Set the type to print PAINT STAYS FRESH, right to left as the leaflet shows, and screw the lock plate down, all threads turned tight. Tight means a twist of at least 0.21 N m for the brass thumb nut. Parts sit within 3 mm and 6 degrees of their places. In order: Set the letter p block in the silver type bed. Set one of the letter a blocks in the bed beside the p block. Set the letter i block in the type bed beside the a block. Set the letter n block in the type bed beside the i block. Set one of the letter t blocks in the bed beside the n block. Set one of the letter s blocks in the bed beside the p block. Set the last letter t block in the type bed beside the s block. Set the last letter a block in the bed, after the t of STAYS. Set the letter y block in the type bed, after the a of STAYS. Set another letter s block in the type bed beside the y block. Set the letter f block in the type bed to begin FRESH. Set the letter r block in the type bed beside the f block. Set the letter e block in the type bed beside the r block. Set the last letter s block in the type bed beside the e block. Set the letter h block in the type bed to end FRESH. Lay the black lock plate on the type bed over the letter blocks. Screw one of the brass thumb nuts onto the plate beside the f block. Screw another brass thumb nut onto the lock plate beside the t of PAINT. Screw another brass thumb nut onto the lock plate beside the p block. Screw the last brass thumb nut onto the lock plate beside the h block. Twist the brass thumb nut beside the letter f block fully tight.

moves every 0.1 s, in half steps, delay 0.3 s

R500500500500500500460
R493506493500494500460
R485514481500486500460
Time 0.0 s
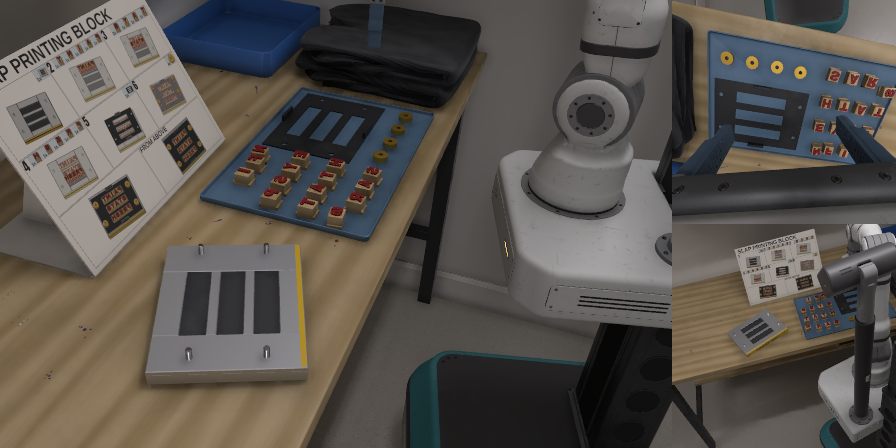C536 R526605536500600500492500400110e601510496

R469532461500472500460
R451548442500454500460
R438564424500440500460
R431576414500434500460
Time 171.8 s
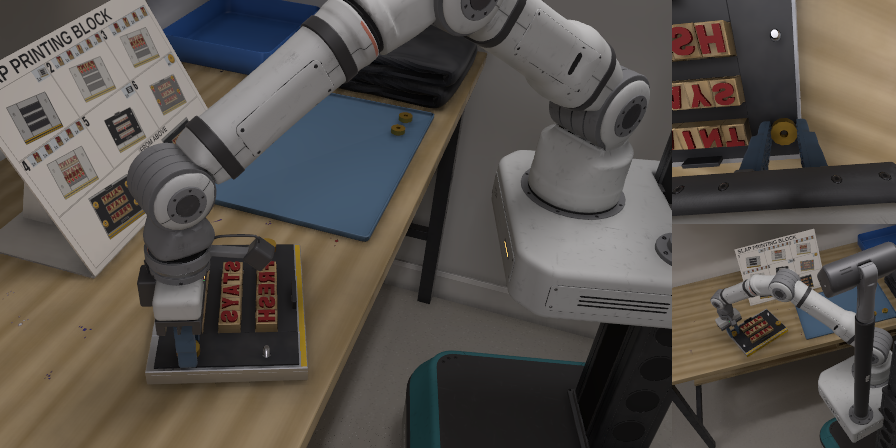C536 R469652398500600500501500400026e538555445

R500502500500574500500
R500502500500604500500
R500502500500620500500
R500502500500624500500
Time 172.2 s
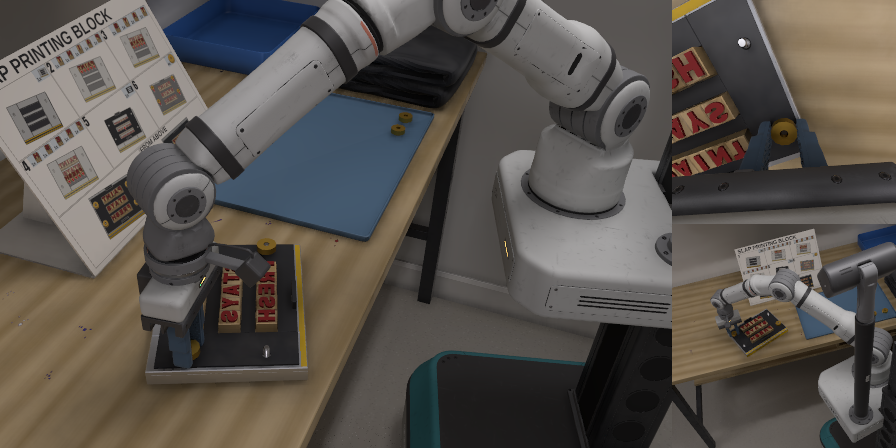C536 R469652398500600500468500405026e538555445

R500502500500624500500
R500502500500624500500
R500502500500624500500
R500502500500622500500
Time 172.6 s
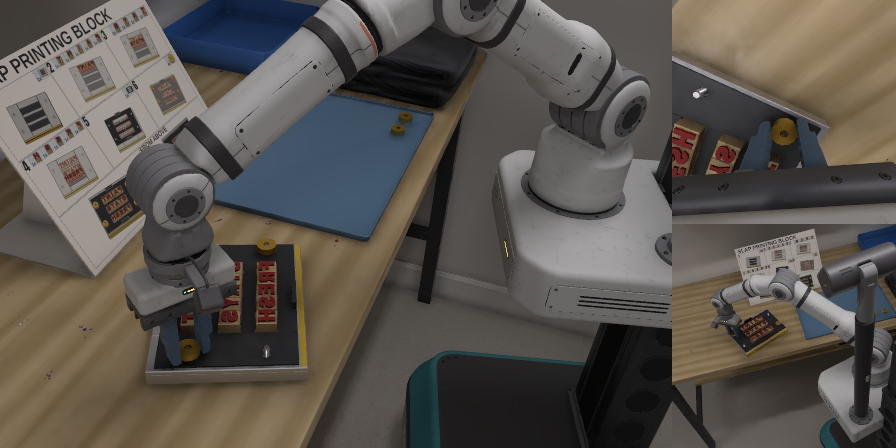C536 R468652398500600500404500471026e538556445

R500502500500602500500
R500502500500578500500
R500502500500544500500
hold
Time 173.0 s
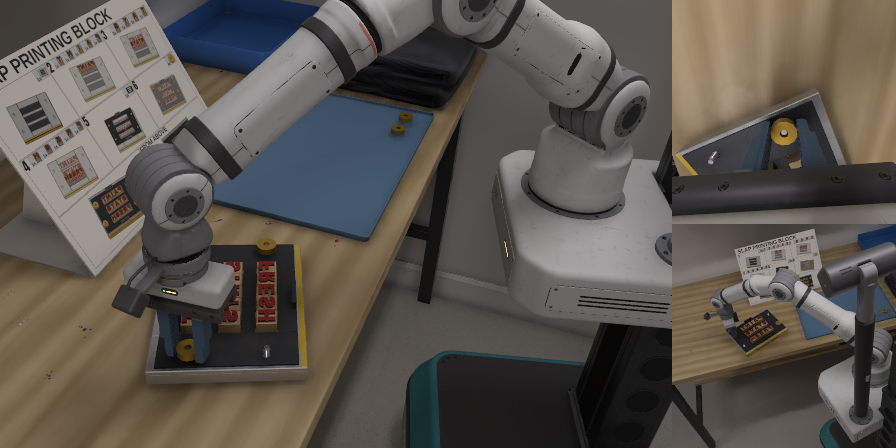C536 R468652398500600500411500545026e538556445

hold
R500502500500500500500
hold
hold
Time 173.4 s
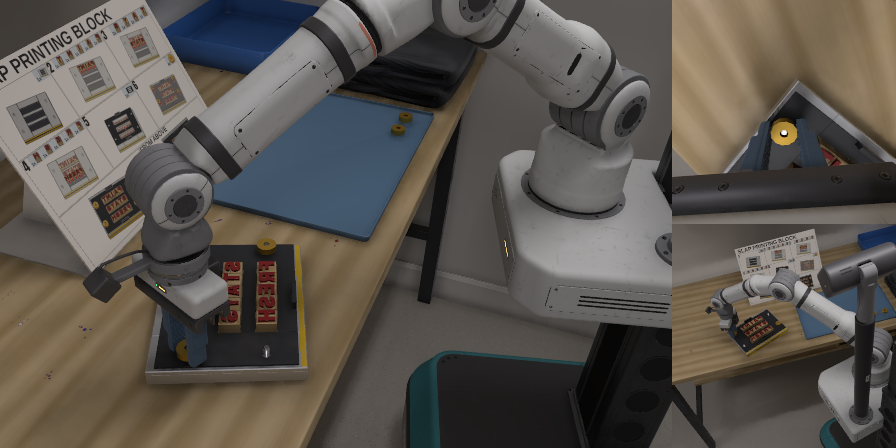C536 R468652398500600500426500567026e538556445

R500502500500498500510
R500502500500498500508
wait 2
R501498501500496500500
R501498501500474500500
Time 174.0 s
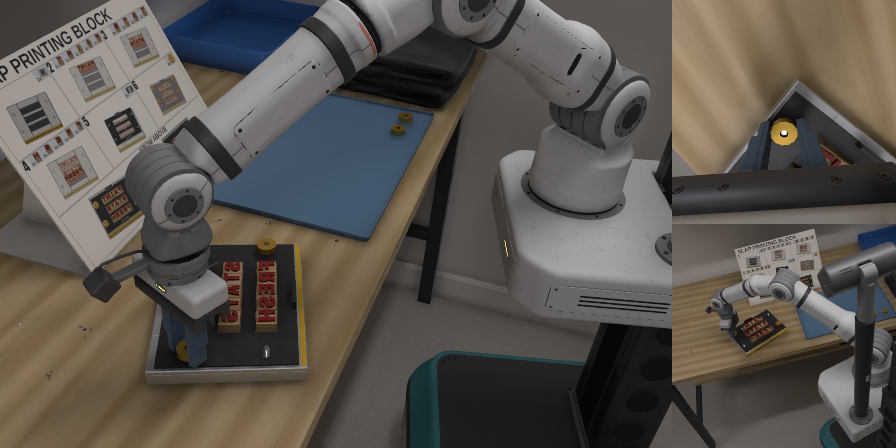C536 R468653398500600500426500567034e538556445

R501498501500444500500
R501498501500412500500
R500498500500390500500
R500500500500380500500
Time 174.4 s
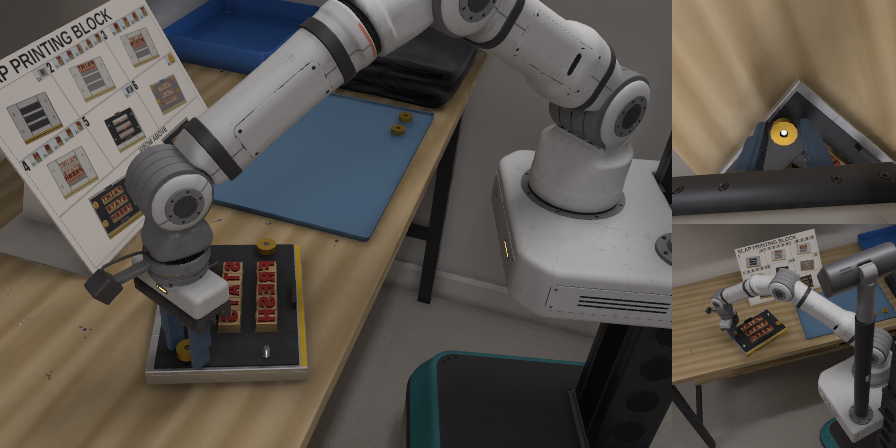C536 R468652398500600500418500558034e538556445

R500500500500378500500
R500500500500376500500
R500498500500376500500
R500500500500376500500
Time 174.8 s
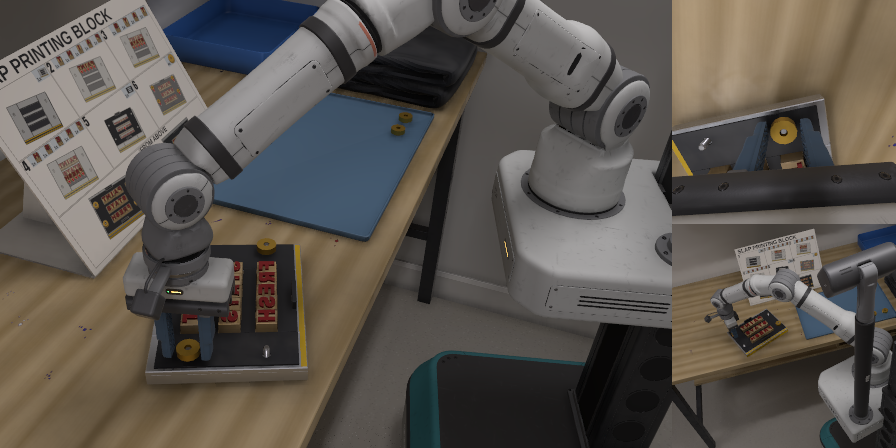C536 R468652398500600500401500484034e538556445

R500500500500376500500
R500500500500378500500
R501500501500378500500
R501500501500376500500
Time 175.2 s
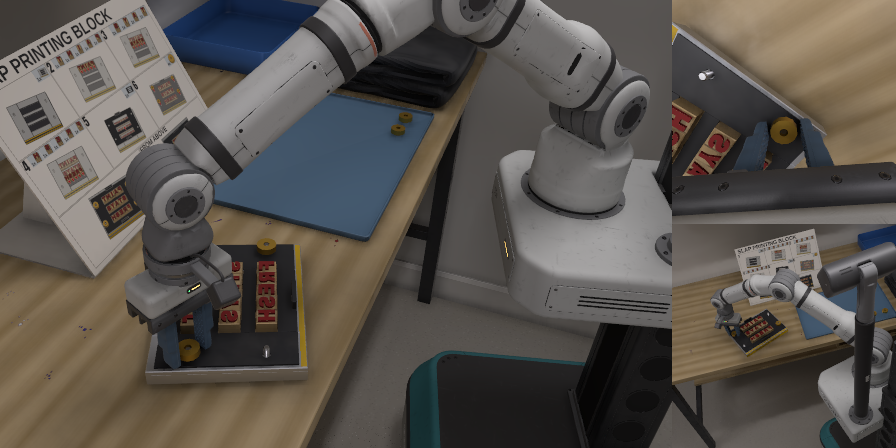C536 R468652398500600500460500408034e538555445

R500498500500376500500
R500498500500376500500
R501500499500378500500
R500500500500378500500
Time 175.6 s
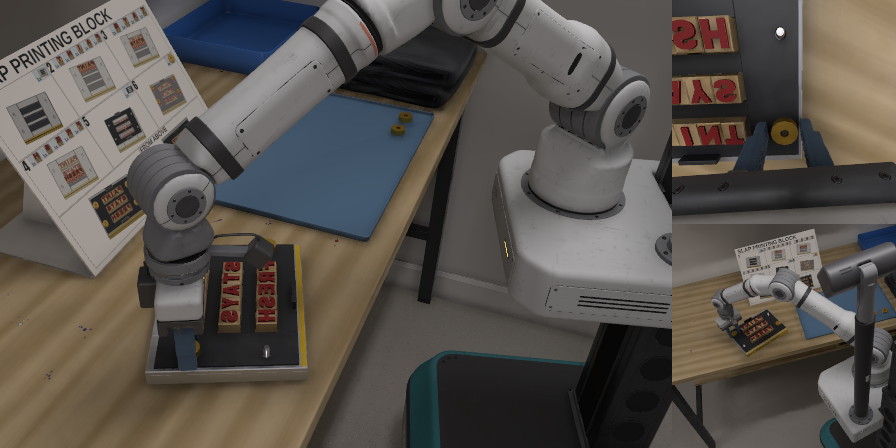C536 R468652398500600500545500411034e538555445

R500500500500376500500
R500500500500376500500
R500500500500376500500
R500500500500376500500
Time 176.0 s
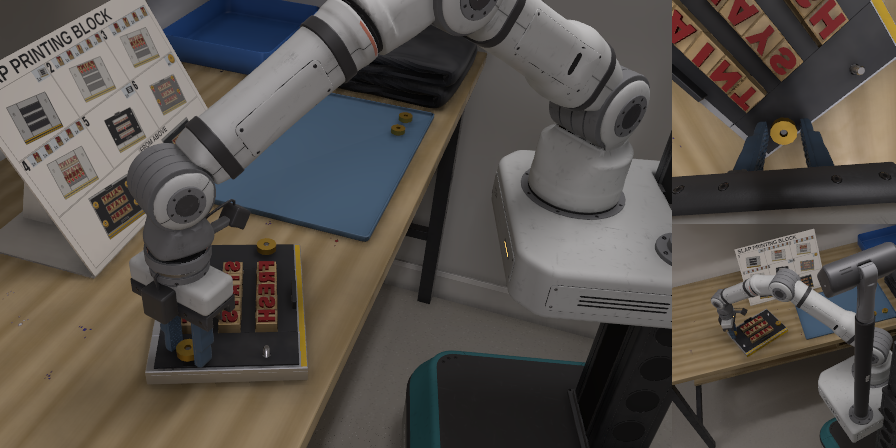C536 R468652398500600500594500467034e538555445

R500498500500378500500
R501498501500378500500
R500500500500376500500
R500500500500376500500
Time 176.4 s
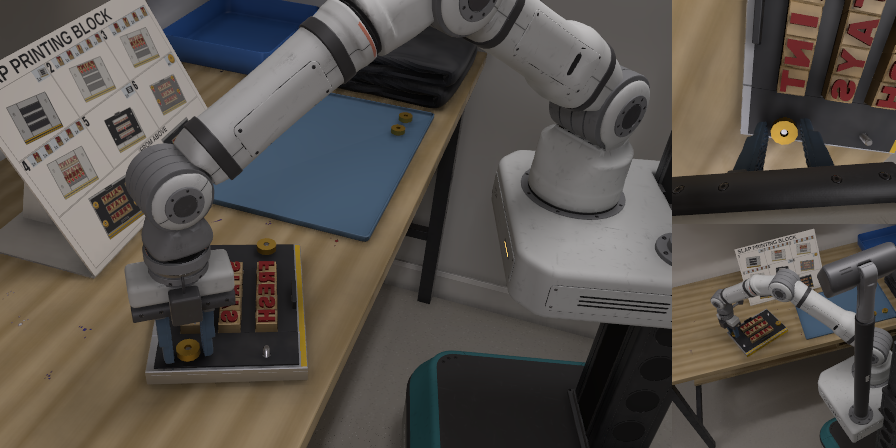C536 R468652398501600500580500560034e538556445

R500500500500380500500
R501498499499398501500
R501500499499424501483
R500500500500458500500
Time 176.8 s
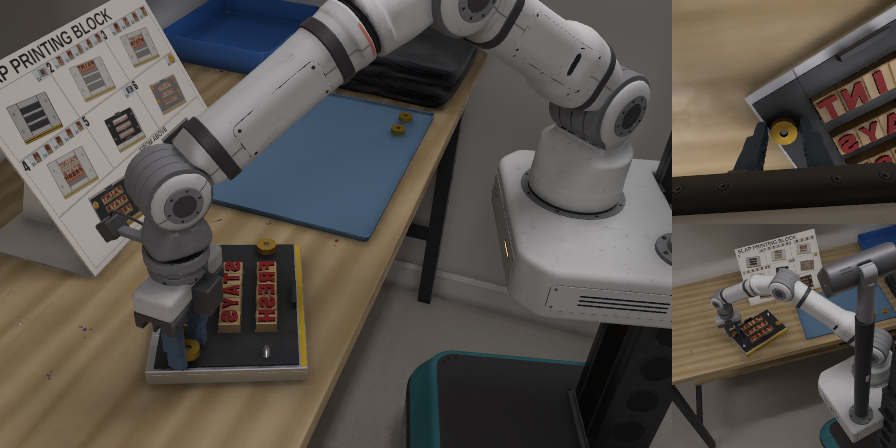C536 R468652398501600500505500600034e538556445

R500500500500484500500
R500500500
hold
hold
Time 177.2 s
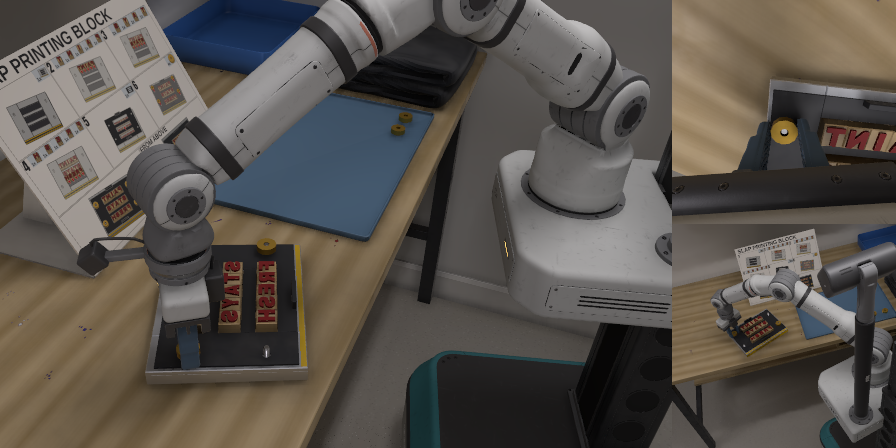C536 R468652398500600500469500595026e538555445

R500500500500528500500
R500500500500558500500
R500500500500588500500
R500500500500610500500
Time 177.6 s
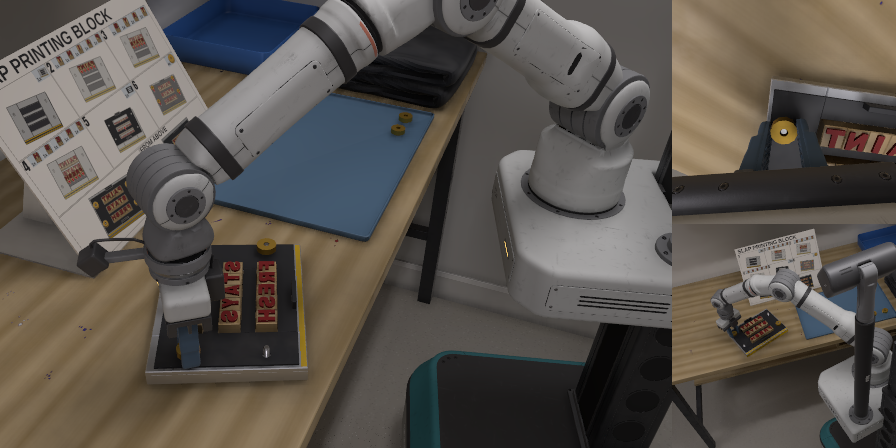C536 R468652398500600500475500597026e538555445

R500500500500622500500
R500500500500624500500
R500500500500622500500
R500500500500622500500
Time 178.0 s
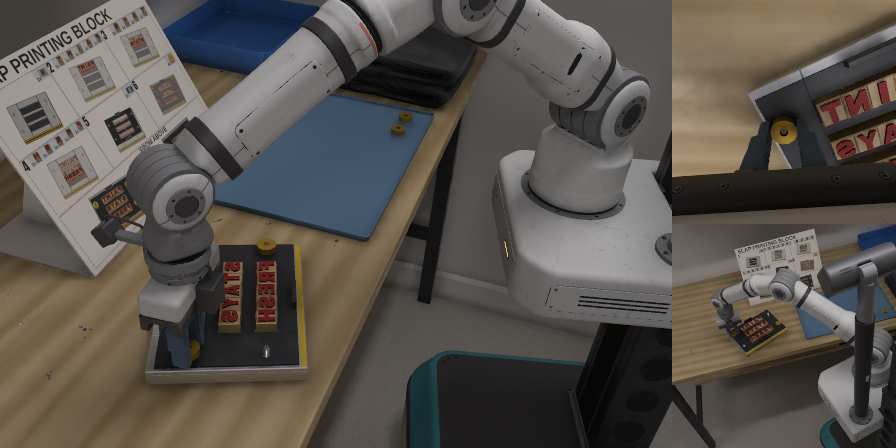C536 R468652398500600500546500589026e538555445

R500500500500624500500
R500500500500624500500
R501500501500624500500
R501500501500624500500
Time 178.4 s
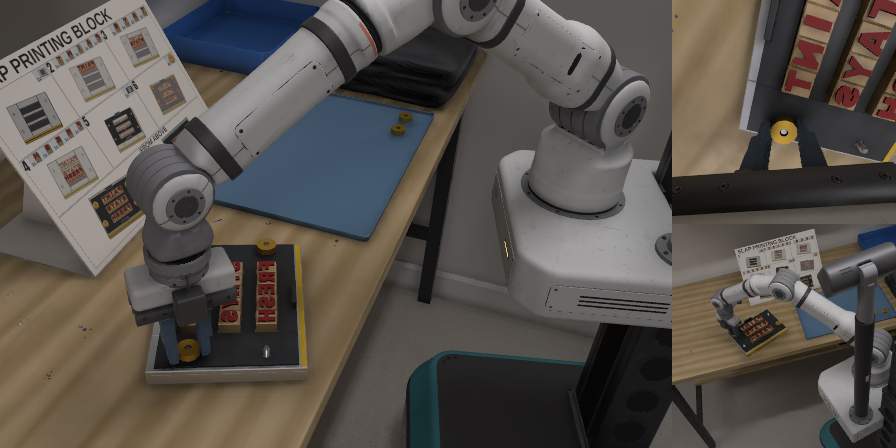C536 R468652398500600500599500511026e538556445

R501500501500624500500
R501500501500624500500
R501500501500624500500
R501500501500624500500
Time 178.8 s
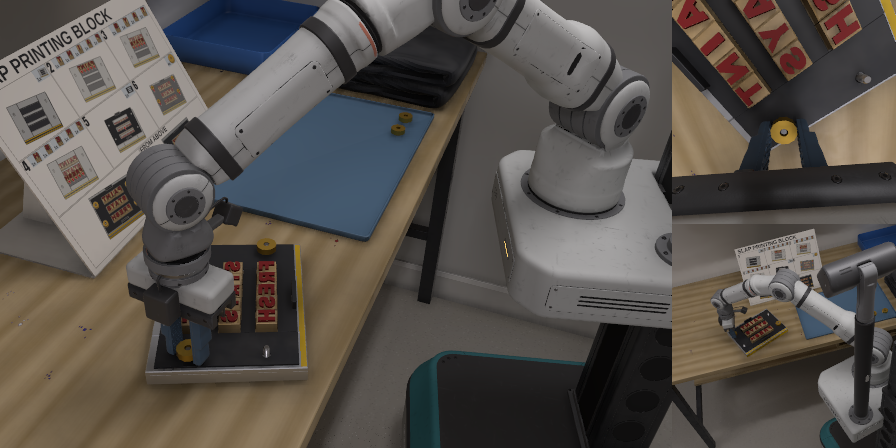C536 R468652398500600500571500430026e538555445

R501500501500622500500
R501500501500622500500
R501500501500624500500
R501500501500624500500
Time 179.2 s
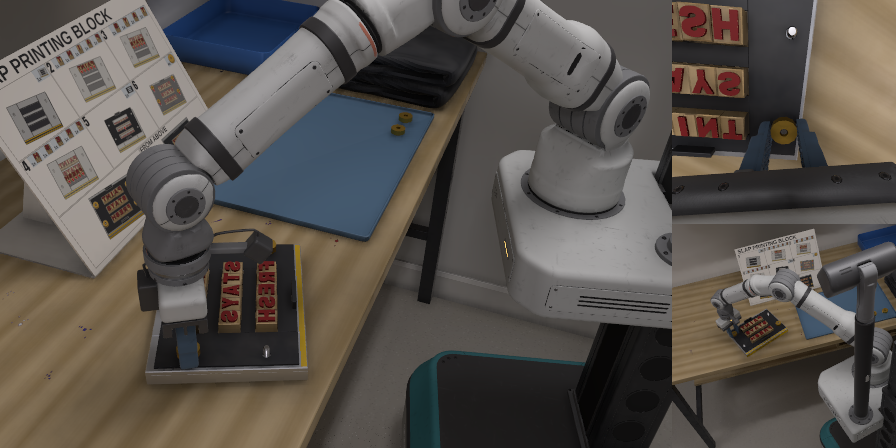C536 R468652398500600500503500400026e538555445

R501500499500624500500
R501500499500624500500
R501500499500624500500
R501500499500624500500
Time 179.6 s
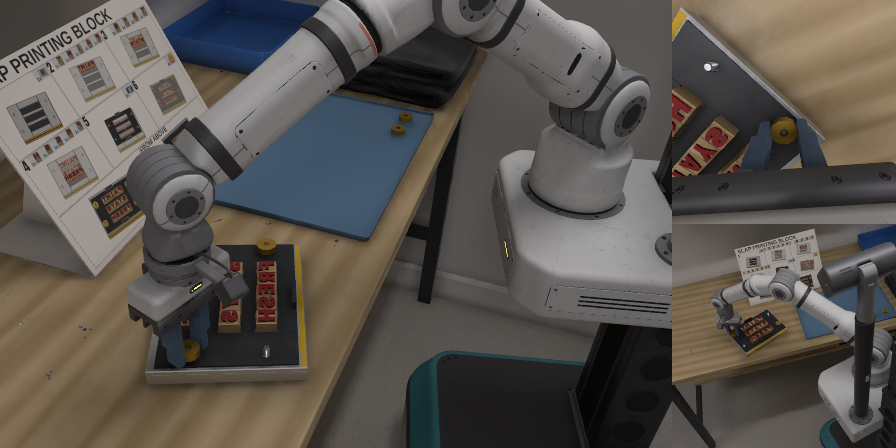C536 R468653398500600500418500443026e538556445

R500500500500624500500
R500500500500620500500
R500500500500600500500
R500500500500576500500
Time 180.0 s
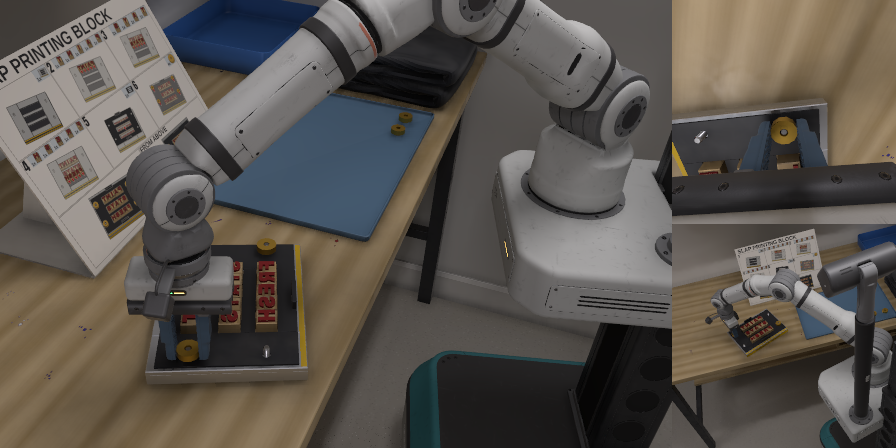C536 R468653398500600500404500527026e538556445

R500500500500544500500
hold
hold
R500500500500500500500
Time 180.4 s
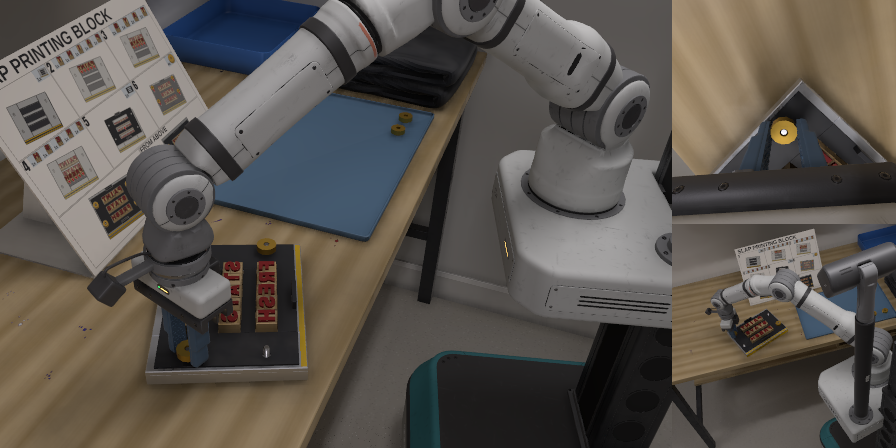C536 R468653398500600500425500566026e538556445

R500500500500500500510
R500500500500500500508
hold
hold
R500498500500496500500
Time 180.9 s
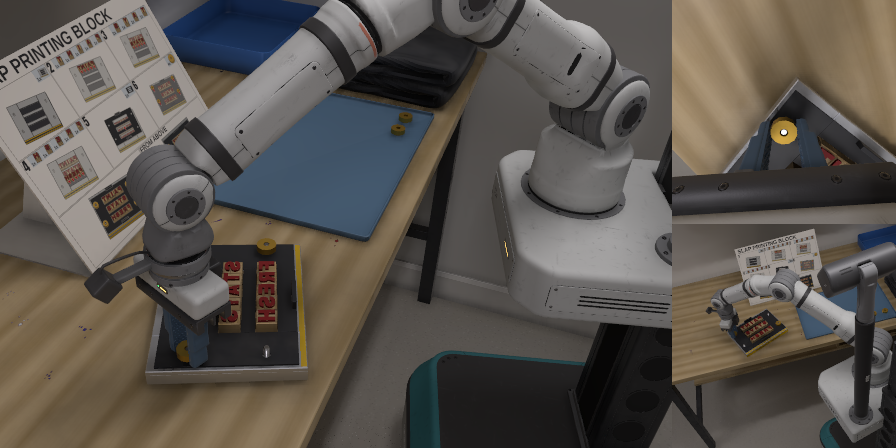C536 R468653398500600500426500567036e538556445

R500498500500474500500
R500498500500444500500
R500500500500412500500
R500500500500390500500
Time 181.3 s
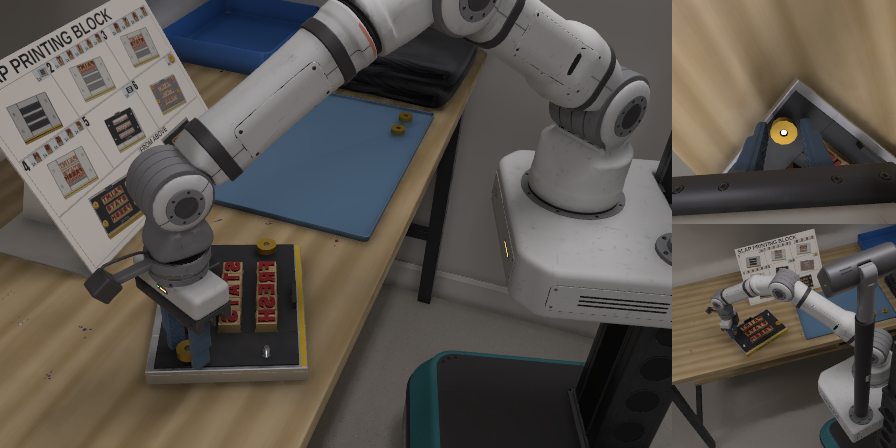C536 R468653398500600500424500565034e538556445

R500500500500380500500
R500500500500378500500
R501500499500376500500
R503500500500376500500
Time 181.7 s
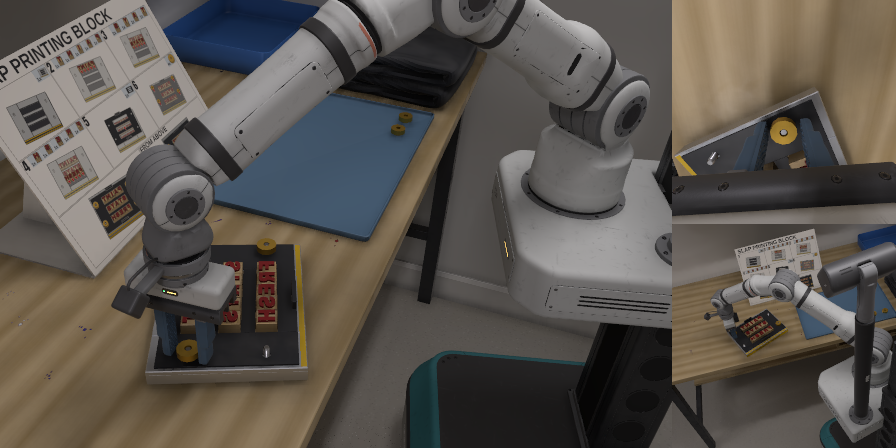C536 R468653398500600500400500495034e538556445

R501498501500376500500
R499498501500378500500
R500500500500378500500
R500500500500376500500
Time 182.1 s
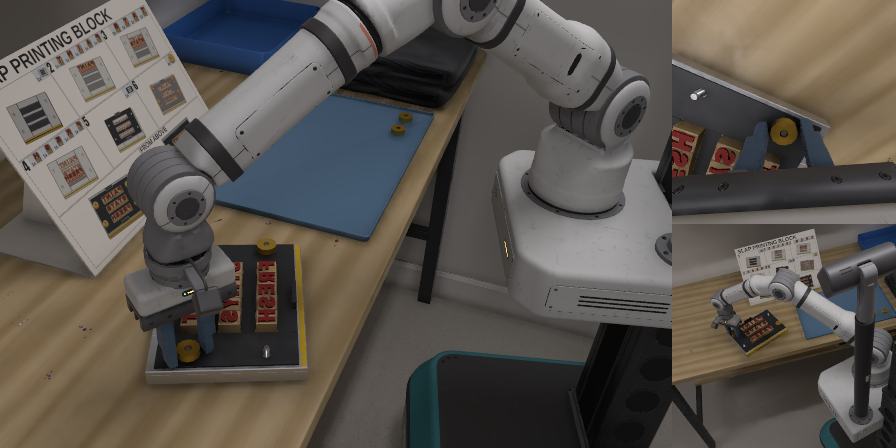C536 R468653398500600500440500420034e538555445

R500500500500376500500
R500500500501376499500
R500500500501378499500
R500498500500378500500
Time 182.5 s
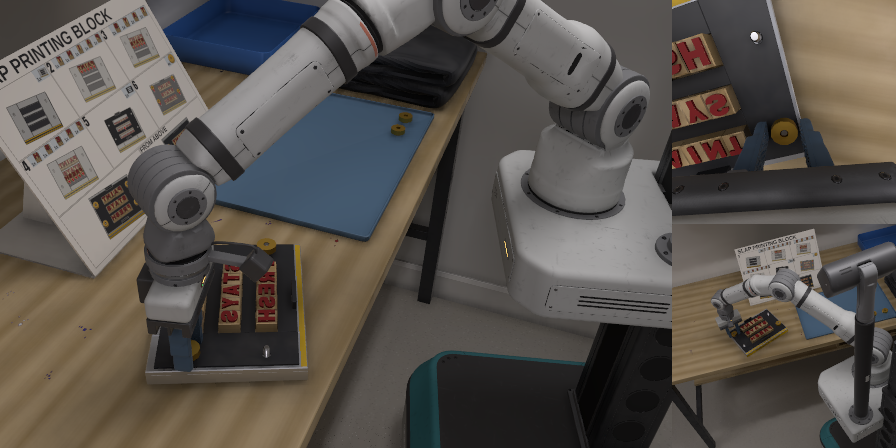C536 R468652398500600500513500401034e538555445

R500498500500376500500
R500500500500376500500
R501500499500376500500
R501500501500376500500
